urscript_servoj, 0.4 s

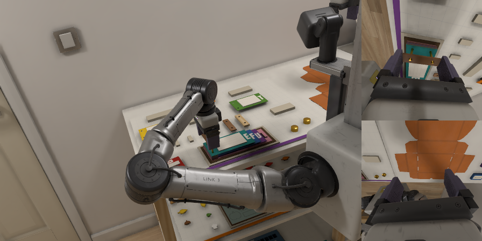R joints 164 49 -133 89 -48 111 -150, 402 -372 273, 0 0 -100, 0 -100 0, 94. L joints 132 64 -104 127 119 -99 -39, 356 287 78, 0 0 -100, 98 -20 0, 79. Torso joints 87. Base. Camera -381 684 684, 78 -33 -53, -48 -86 -16
servoj([2.8614, 0.8536, -2.3201, 1.5569, -0.8376, 1.9294, -2.6153]) # right
rq_move(0) # right
servoj([2.3057, 1.1229, -1.8105, 2.2210, 2.0759, -1.7224, -0.6785]) # left
rq_move(40) # left
set_torso([0.087])
set_base([0.000, 0.000, 0.0000])

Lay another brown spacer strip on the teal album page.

servoj([2.8612, 0.8528, -2.3198, 1.5555, -0.8372, 1.9298, -2.6157]) # right
servoj([2.2753, 1.1425, -1.8644, 2.2692, 2.0124, -1.6603, -0.6730]) # left
rq_move(66) # left
